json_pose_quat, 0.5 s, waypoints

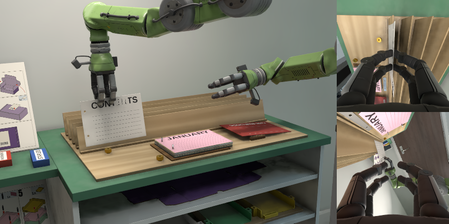R 453 110 987, 0 99 -15, -92 6 39, 20, tips 18 -18 146, 18 18 147, -18 18 146, -18 -18 147. L 542 458 975, -5 0 -100, 100 1 -5, 0, tips 18 5 145, 18 -5 146, -18 -5 145, -18 5 145. Base. Camera -649 799 1257, 88 -41 -25, -43 -90 -3
{"right": {"position": [0.453, 0.110, 0.987], "rotation": [0.357, -0.417, 0.634, 0.545], "gripper": 0.020, "thumb": [0.018, -0.018, 0.146], "index": [0.018, 0.018, 0.147], "middle": [-0.018, 0.018, 0.146], "ring": [-0.018, -0.018, 0.147]}, "left": {"position": [0.542, 0.458, 0.975], "rotation": [0.019, -0.704, -0.709, 0.019], "gripper": 0.000, "thumb": [0.018, 0.005, 0.145], "index": [0.018, -0.005, 0.146], "middle": [-0.018, -0.005, 0.145], "ring": [-0.018, 0.005, 0.145]}, "base": [0.000, 0.000, 0.000]}

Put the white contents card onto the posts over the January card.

{"right": {"position": [0.455, 0.110, 0.994], "rotation": [0.458, -0.532, 0.538, 0.467], "index": [0.018, 0.018, 0.146], "middle": [-0.018, 0.017, 0.147], "ring": [-0.018, -0.017, 0.146]}, "left": {"position": [0.498, 0.380, 1.027], "rotation": [-0.044, -0.702, -0.711, -0.002], "thumb": [0.018, -0.025, 0.123], "index": [0.018, 0.038, 0.110], "middle": [-0.018, 0.035, 0.111], "ring": [-0.018, -0.036, 0.111]}}
